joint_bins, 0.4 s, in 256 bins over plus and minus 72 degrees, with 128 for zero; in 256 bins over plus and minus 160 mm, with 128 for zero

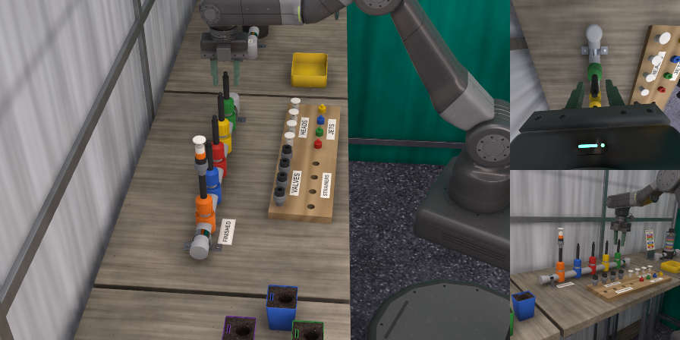R joints -19 47 48 0 84 78, 685 145 151, 0 0 -100, -86 -52 0, 40. Torso joints 404. Base. Camera -190 1369 1063, 43 -66 -62, -84 -53 -1

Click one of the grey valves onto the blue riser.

126 123 124 128 137 120 92 128 128 128 128
